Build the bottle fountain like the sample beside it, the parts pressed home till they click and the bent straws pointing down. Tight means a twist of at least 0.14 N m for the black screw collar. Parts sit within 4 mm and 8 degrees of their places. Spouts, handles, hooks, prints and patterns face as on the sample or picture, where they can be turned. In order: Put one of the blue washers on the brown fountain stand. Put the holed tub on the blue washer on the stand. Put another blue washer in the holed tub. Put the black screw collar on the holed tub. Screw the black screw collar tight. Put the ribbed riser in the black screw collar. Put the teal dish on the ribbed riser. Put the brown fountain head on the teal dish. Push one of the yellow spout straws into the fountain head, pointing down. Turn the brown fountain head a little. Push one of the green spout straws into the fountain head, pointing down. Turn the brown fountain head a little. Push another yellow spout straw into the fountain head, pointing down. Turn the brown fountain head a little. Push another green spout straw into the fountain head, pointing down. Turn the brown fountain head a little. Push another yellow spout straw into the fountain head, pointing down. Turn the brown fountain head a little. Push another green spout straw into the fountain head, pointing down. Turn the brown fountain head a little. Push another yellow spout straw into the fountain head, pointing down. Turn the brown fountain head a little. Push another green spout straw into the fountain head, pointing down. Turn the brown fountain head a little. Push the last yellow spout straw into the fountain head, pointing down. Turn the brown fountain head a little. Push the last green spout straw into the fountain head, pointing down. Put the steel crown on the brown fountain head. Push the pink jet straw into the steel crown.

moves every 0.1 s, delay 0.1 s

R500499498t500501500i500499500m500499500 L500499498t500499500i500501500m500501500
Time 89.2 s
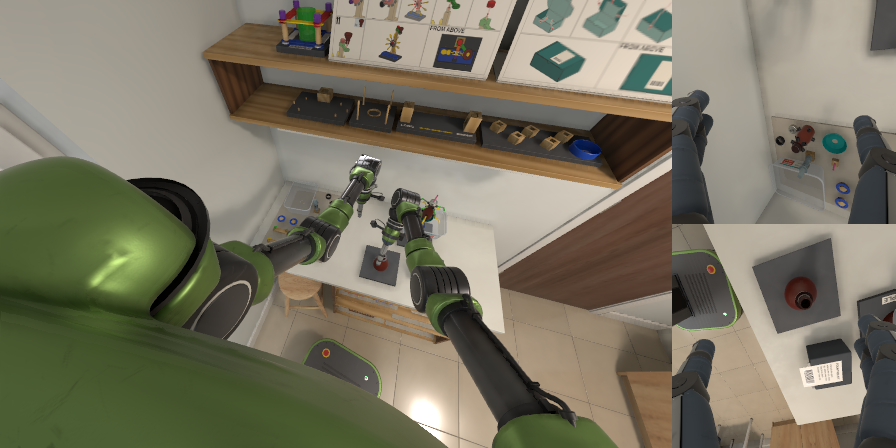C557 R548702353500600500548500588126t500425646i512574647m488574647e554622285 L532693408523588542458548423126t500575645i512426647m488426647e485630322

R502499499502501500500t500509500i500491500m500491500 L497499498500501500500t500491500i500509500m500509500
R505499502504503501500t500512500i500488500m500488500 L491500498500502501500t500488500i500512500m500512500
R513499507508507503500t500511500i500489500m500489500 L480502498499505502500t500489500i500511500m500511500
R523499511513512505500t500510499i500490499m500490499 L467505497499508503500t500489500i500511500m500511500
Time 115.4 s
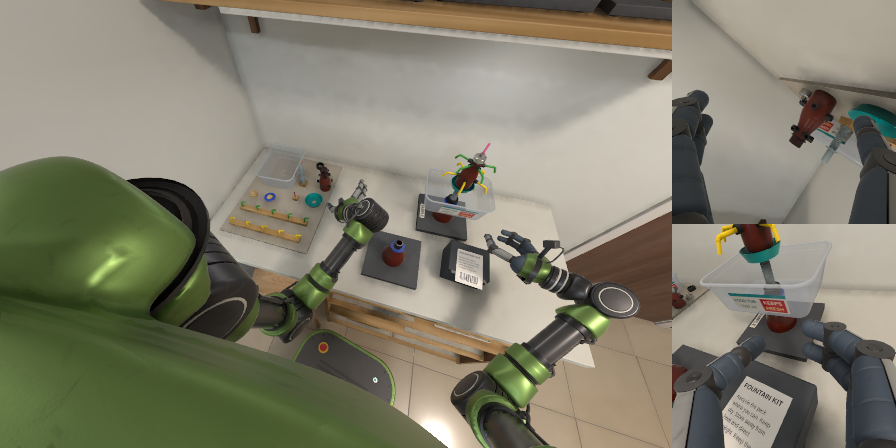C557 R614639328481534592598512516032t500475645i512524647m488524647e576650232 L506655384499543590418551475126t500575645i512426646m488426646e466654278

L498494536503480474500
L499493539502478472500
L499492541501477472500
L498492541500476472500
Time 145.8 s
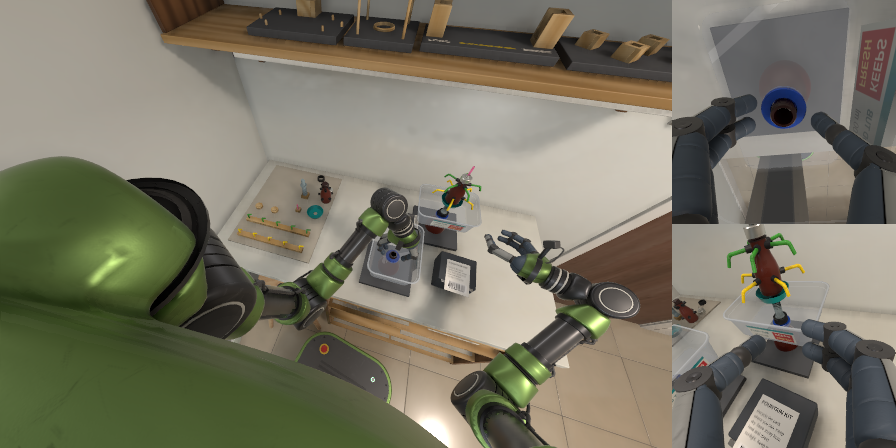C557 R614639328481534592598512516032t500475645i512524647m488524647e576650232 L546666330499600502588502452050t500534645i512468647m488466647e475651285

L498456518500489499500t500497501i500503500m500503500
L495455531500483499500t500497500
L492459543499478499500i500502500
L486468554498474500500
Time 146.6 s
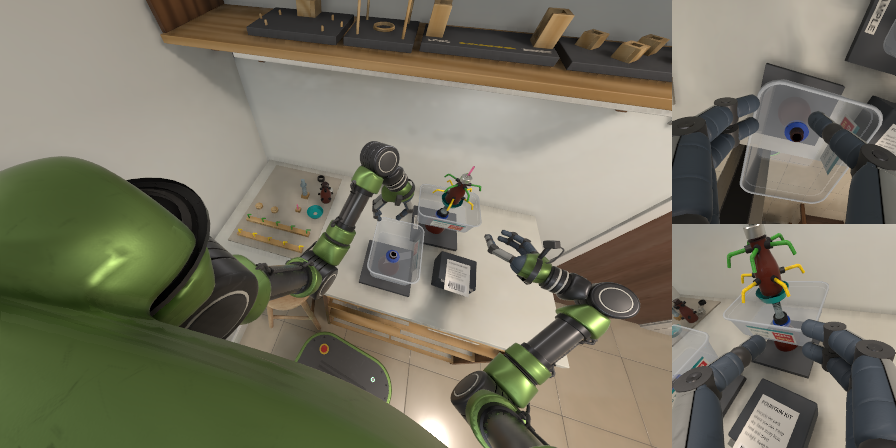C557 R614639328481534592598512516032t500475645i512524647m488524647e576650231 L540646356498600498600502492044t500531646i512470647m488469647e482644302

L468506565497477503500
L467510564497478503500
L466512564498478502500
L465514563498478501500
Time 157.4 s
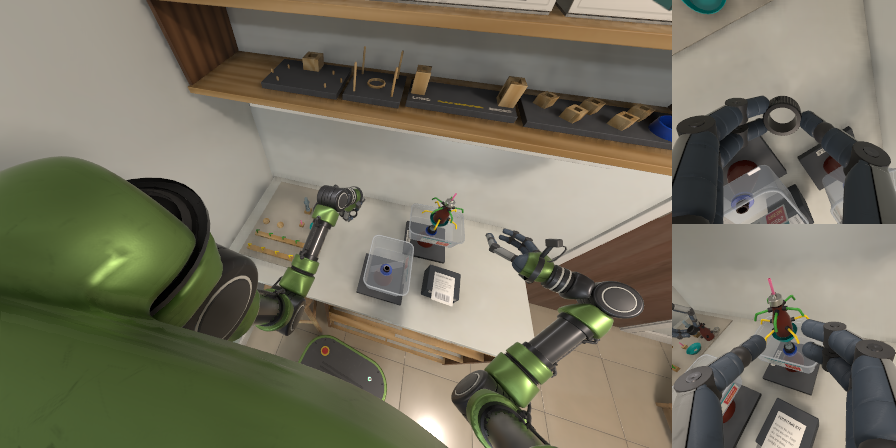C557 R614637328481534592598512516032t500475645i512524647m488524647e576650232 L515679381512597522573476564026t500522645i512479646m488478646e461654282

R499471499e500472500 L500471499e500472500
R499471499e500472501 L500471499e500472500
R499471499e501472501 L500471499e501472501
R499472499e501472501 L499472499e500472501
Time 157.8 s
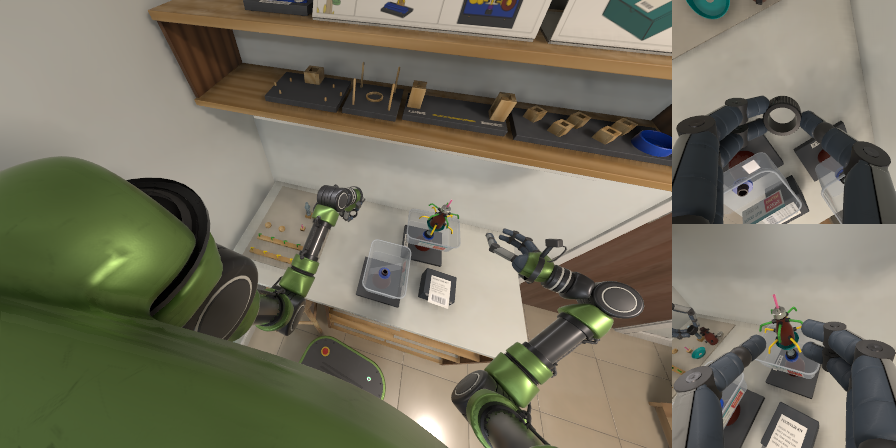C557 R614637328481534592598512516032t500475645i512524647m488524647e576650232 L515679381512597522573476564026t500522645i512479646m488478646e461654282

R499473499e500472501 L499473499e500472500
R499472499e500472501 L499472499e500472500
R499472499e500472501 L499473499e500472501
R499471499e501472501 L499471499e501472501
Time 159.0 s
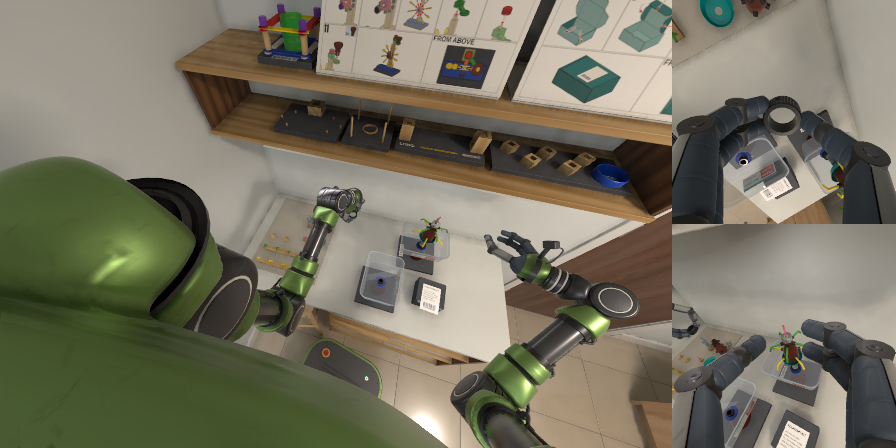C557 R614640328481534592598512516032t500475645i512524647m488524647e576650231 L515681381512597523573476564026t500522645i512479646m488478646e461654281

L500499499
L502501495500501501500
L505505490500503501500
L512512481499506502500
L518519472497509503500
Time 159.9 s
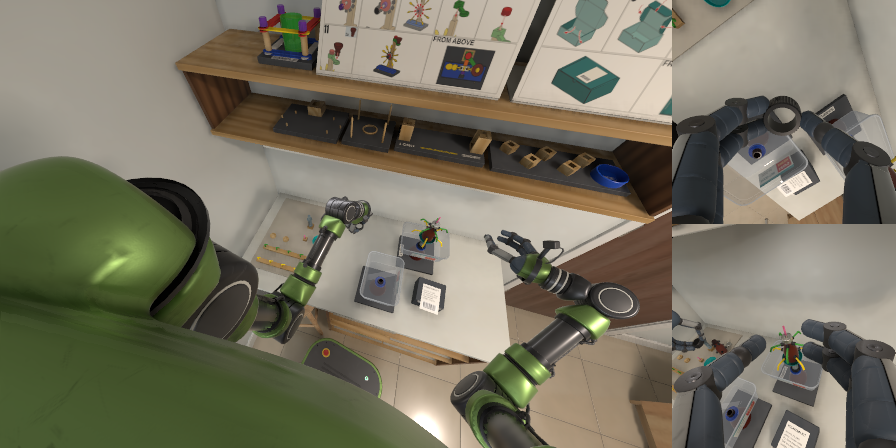C557 R614639328481534592598512516032t500475645i512524647m488524647e576650231 L523690370510598517582482555026t500522645i512479646m488478646e460654277

L533535452494516505500
L533535452494515505500
L533536452495515505500
L532537452495515505500
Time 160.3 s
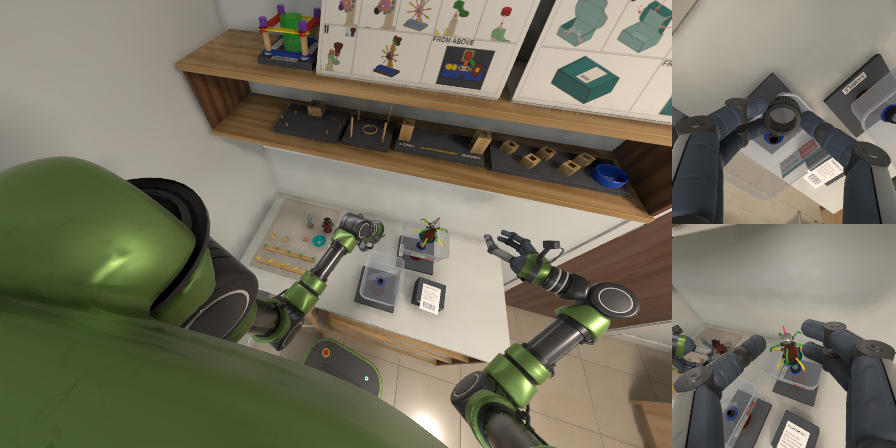C557 R614639328481534592598512516032t500475645i512524647m488524647e576650231 L533701355506599510591490541026t500522645i512479646m488478646e460655274

L529539453495515504500
L525541455495515504500
L518542460496514503500
L512540467497512502500
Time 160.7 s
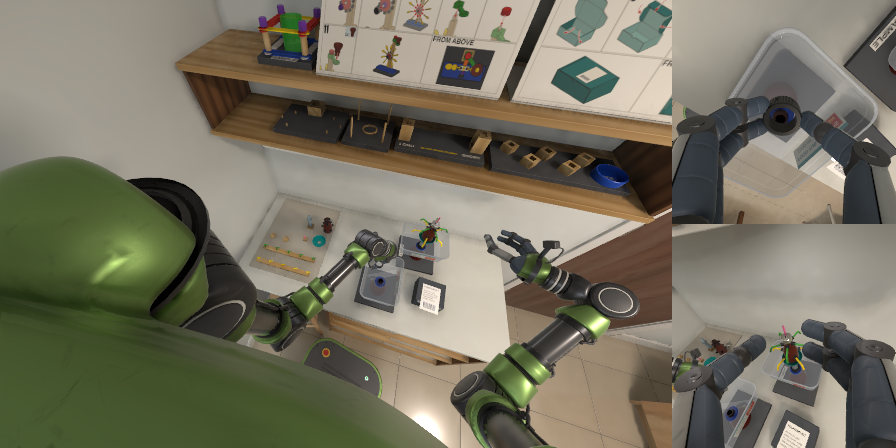C557 R614639328481534592598512516032t500475645i512524647m488524647e576650231 L543714339501600504597498525026t500522645i512479646m488478646e462655274

L507533477498509501500
L503523486498506500500
L500513493
hold
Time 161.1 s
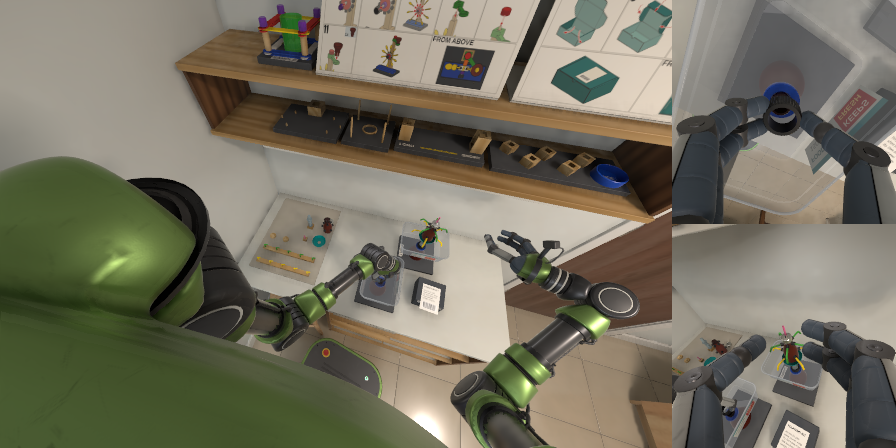C557 R614639328481534592598512516032t500475645i512524647m488524647e576650232 L547726331499600501599501514026t500522645i512479646m488478646e463654274

hold
hold
hold
L498503500
L498507500
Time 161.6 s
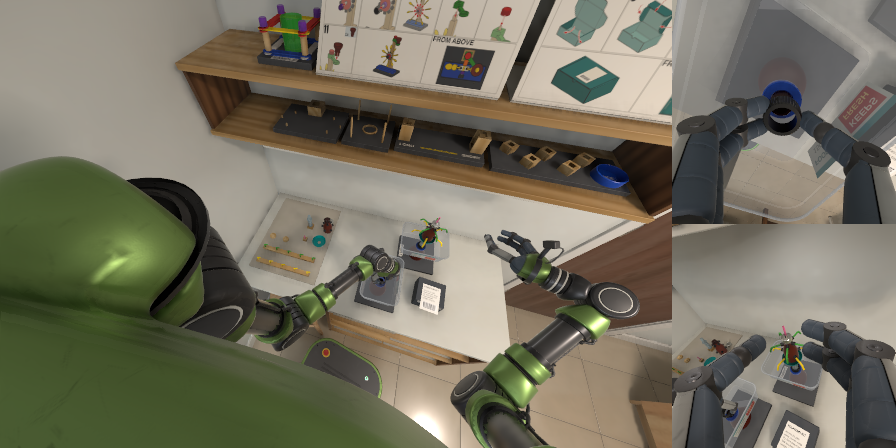C557 R614639328481534592598512516032t500475645i512524647m488524647e576650231 L547727330500600500599500513026t500522645i512479646m488478646e463654274

L498508500
L498507500
L498505499
L499504499
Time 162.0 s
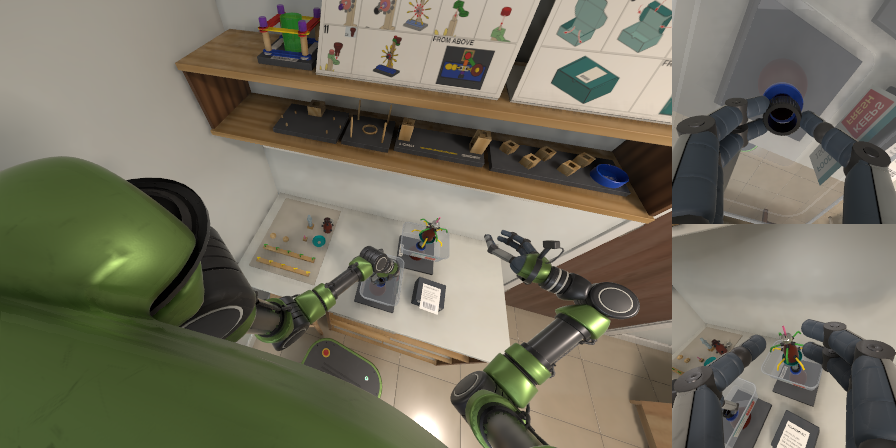C557 R614639328481534592598512516032t500475645i512524647m488524647e576650231 L546730330500600500599500513026t500522645i512479646m488478646e464654274

hold
L499501500
hold
hold
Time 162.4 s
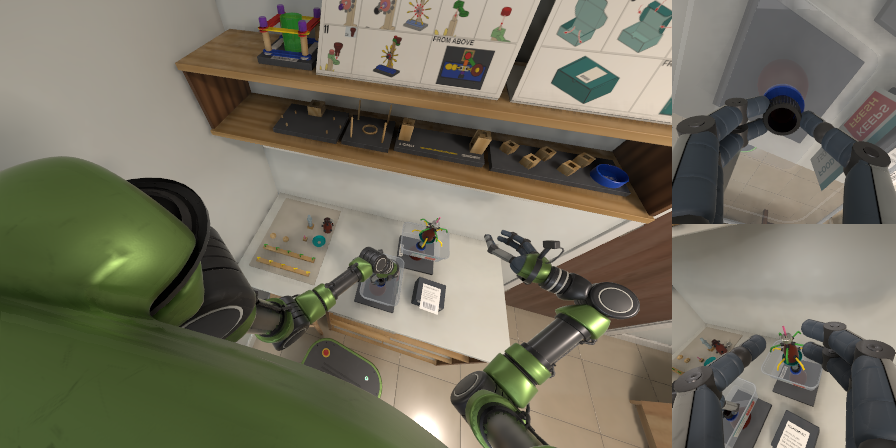C557 R614639328481534592598512516032t500475645i512524647m488524647e576650231 L546731330500600501599500513026t500522645i512479646m488478646e464654274

hold
L499501499
L499502499499504501500
L499503499499522501500
L499502499499542501500
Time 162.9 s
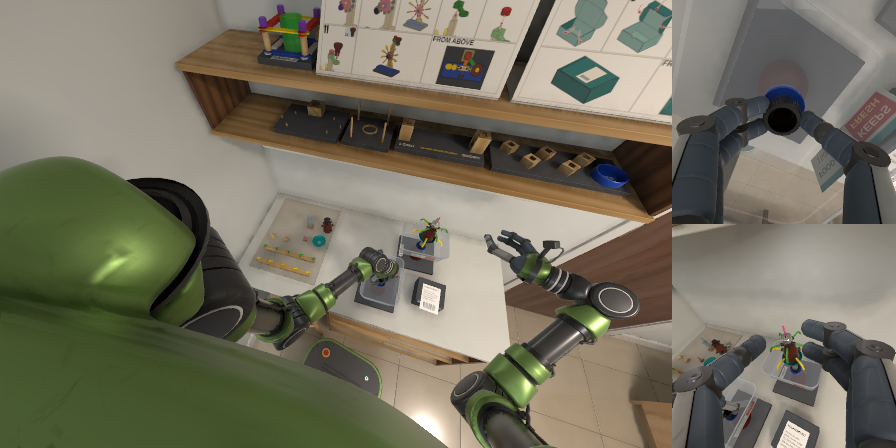C557 R614639328481534592598512516032t500475645i512524647m488524647e576650231 L546731330499600500599500512026t500522645i512479646m488479646e464654274

L499501498500559500500
L499501498500568500500t500482494i500515495m500514495
L498501499500572500500
L498501499499573500500
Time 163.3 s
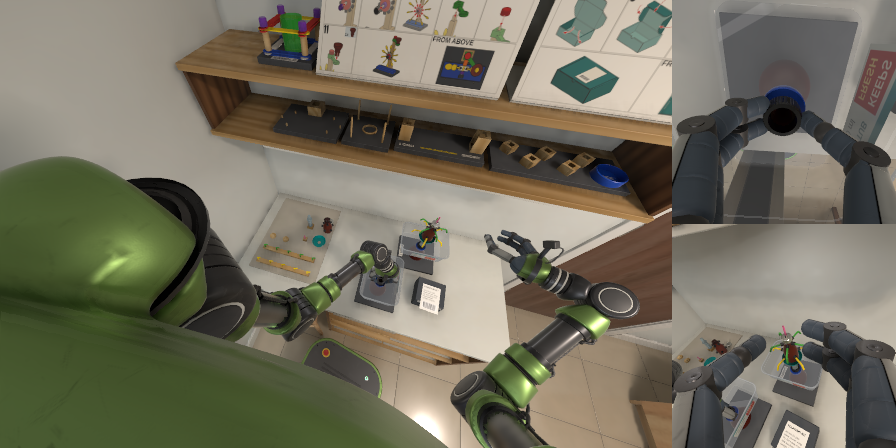C557 R614639328481534592598512516032t500475645i512524647m488524647e576650232 L546732330498600501591502459026t500522645i512479646m488479646e469653280

L498501499499573500500
L498501499499573500500
L498501499499573501500
L498501500499573501500
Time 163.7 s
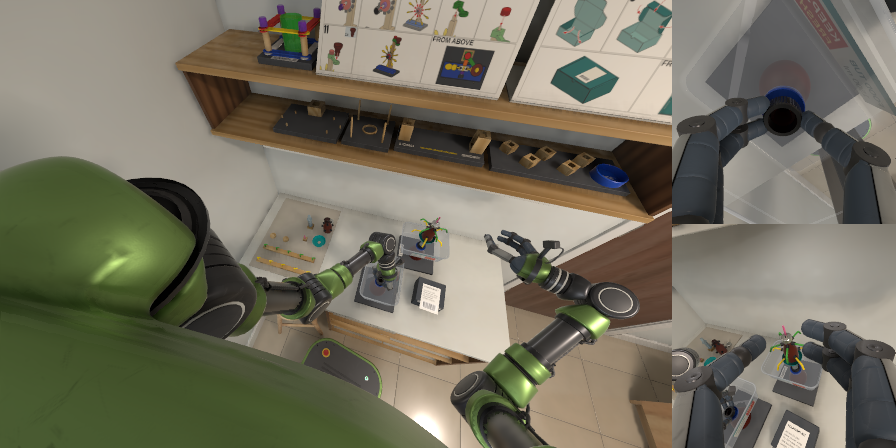C557 R614639328481534592598512516032t500475645i512524647m488524647e576650232 L546732330500600503533503406026t500522645i512479646m488479646e479649290

L498501500499573501500
L498501500499573501500
L499501500500573501500
L499501500500573501500
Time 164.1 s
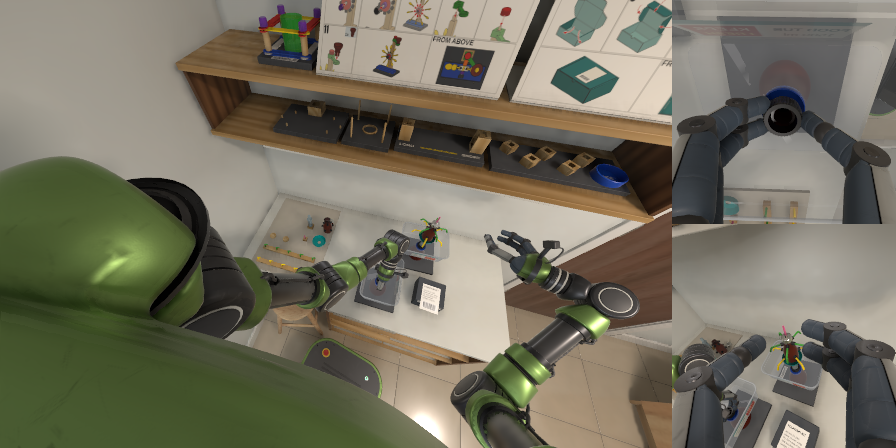C557 R614639328481534592598512516032t500475645i512524647m488524647e576650232 L546732330501600502454502411026t500522645i512479646m488479646e490644295

L499501500501573501500
L499501501501573501500
L499501501501573501500
L500501500501573501500
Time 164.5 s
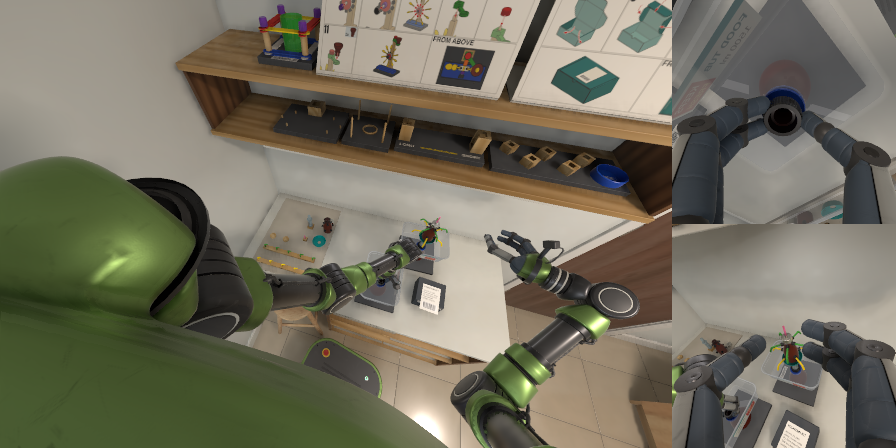C557 R614639328481534592598512516032t500475645i512524647m488524647e576650232 L546732330502600501404502471026t500522645i512479646m488479646e494643292

L500501500501574501500
L500501500501574501500
L500501500501574500500
L500501500501574500500
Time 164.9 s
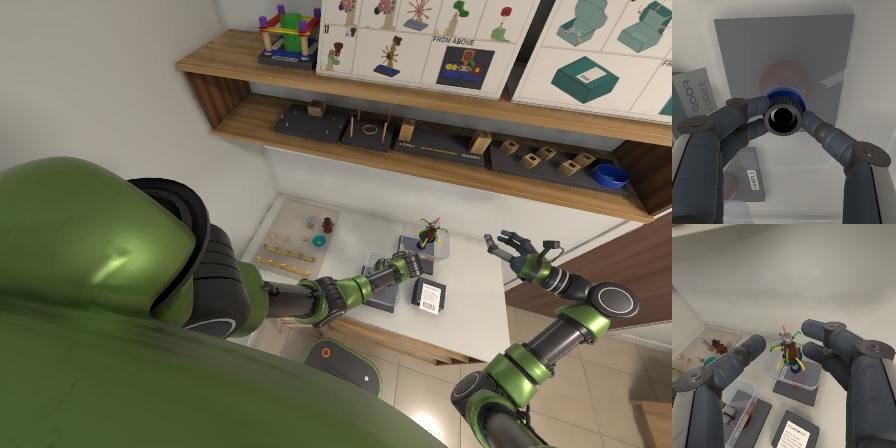C557 R614639328481534592598512516032t500475645i512524647m488524647e576650232 L546732330502600499413502550026t500523645i512479646m488479646e488647284

L500501500501573500500
L500501499502573500500
L500501499502573499500
L500501499501573499500
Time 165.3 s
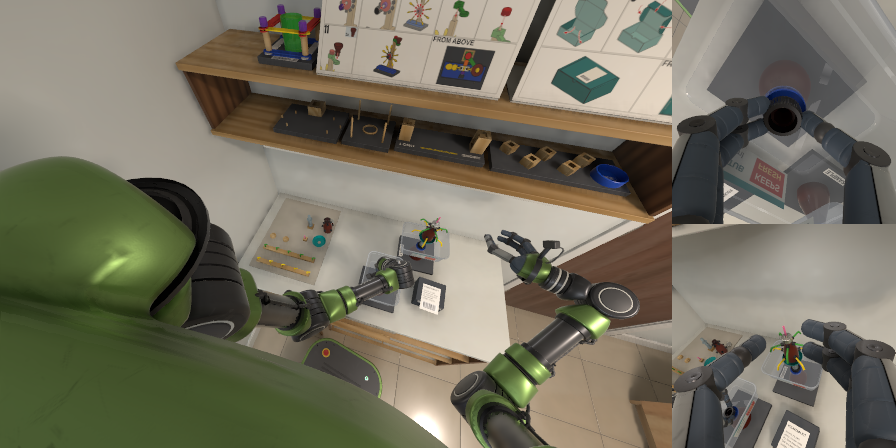C557 R614639328481534592598512516032t500475645i512524647m488524647e576650232 L546732330500600498476502597026t500523645i512479646m488479646e476652277

L500501499501569499500
L500501498501564499500
L500501499501553498500
L500500499501534498500
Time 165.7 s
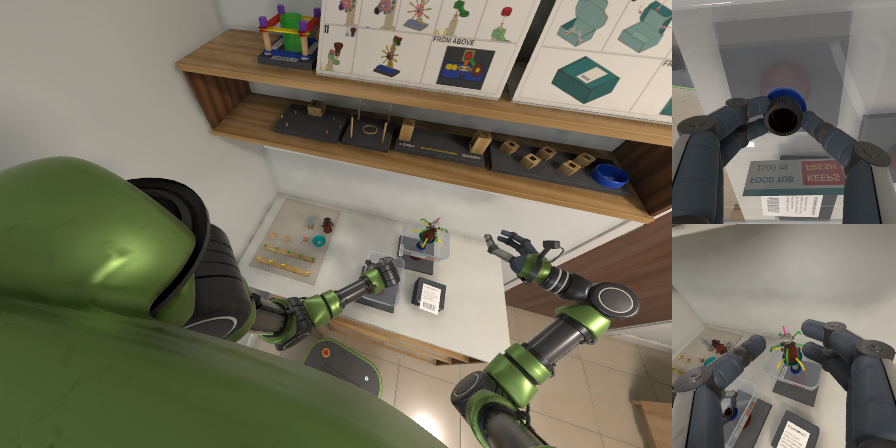C557 R614639328481534592598512516032t500475645i512524647m488524647e576650231 L546732330498600498551503586026t500523645i512479646m488479646e466654273

hold
hold
hold
L500501499500501500500
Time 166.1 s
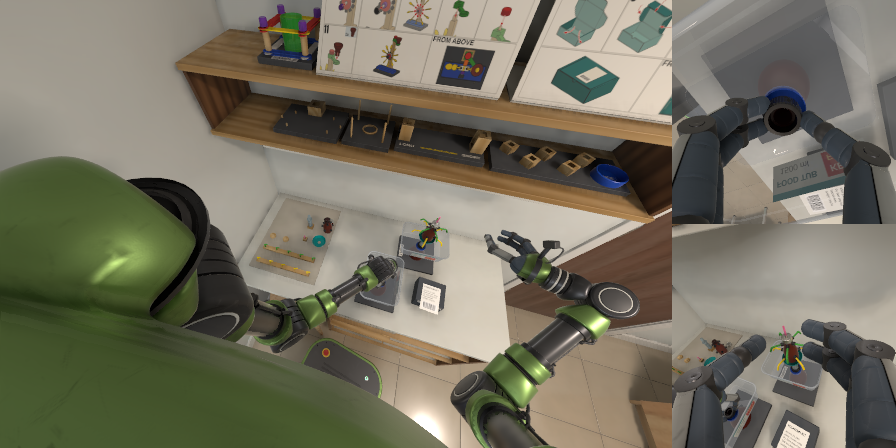C557 R614639328481534592598512516032t500475645i512524647m488524647e576650232 L546732330499600499574501567026t500522645i512479646m488479646e464655273

hold
hold
L499499499
hold
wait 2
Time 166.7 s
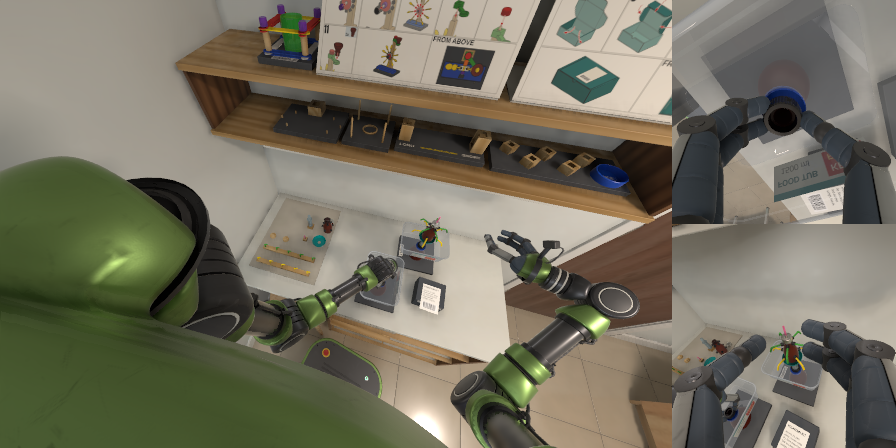C557 R614639328481534592598512516032t500475645i512524647m488524647e576650232 L546732330499600499575501567026t500522645i512479646m488479646e463655273

Li500513495m500513496
Lt500491497i500507498m500506498
Lt500501500i500500501m500499500
Lt500502500i500499500m500499500
Lt500503500i500497500m500498500
Lt500503500i500496500m500497500
Lt500504500i500494500m500495500
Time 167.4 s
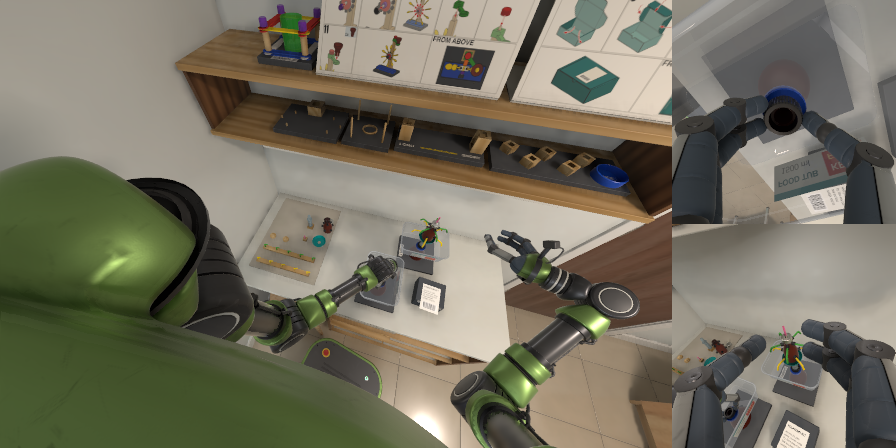C557 R614639328481534592598512516032t500475645i512524647m488524647e576650232 L546732330499600499575501567032t500526645i512477647m488477646e463655272

hold
Li500497500
L499500500t500501500
hold
L499500500500489500500
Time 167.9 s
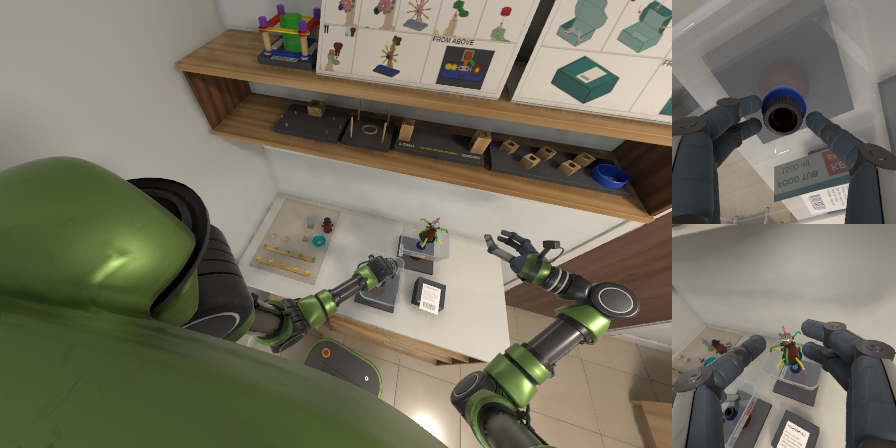C557 R614639328481534592598512516032t500475645i512524647m488524647e576650232 L546732330499600499575501567040t500529645i512472647m488472646e463655272

L499500500500472500500
L499500500501455499500
L499499500502442499500
L499499501502434499500
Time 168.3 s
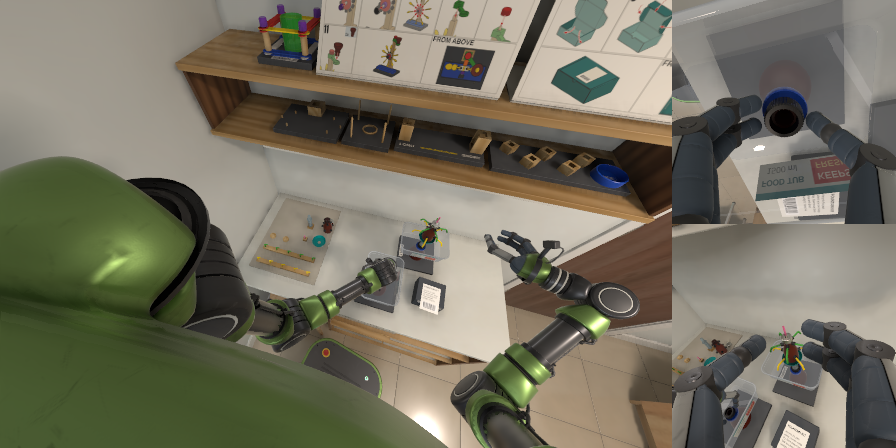C557 R614639328481534592598512516032t500475645i512524647m488524647e576650232 L546733330499600499550502587040t500529645i512472647m488472646e465654273

L500498501502430499500
L500498502502429500500
L499498501501428500500
L499499500501428500500
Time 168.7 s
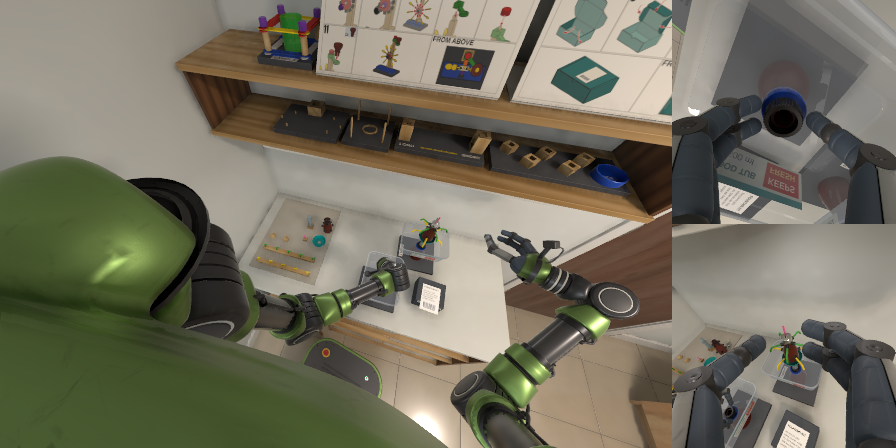C557 R614639328481534592598512516032t500475645i512524647m488524647e576650232 L546733330501600500476501597040t500529645i512472647m488472646e473653276

L498499499500428500500
L498499499500428501500
L498498499499428501500
L498498499499428501500
